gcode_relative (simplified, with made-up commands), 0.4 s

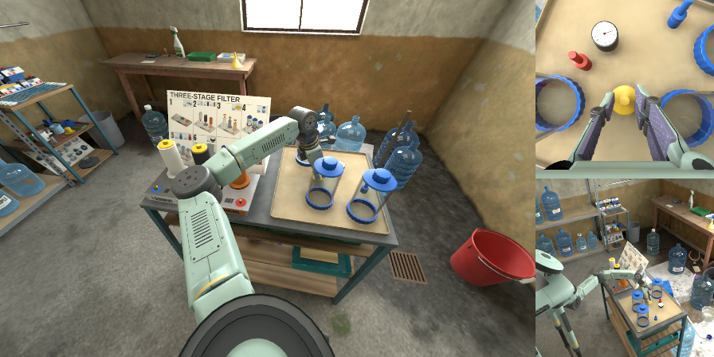R 764 -276 44, 2 -39 -92, -100 -4 0, 32. Camera 237 -10 557, 70 -9 -70, -12 -99 0

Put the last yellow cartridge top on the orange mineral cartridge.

G91 G1 X0.0 Y0.0 Z0.0 A0.0 B0.0 C0.0 S13.2
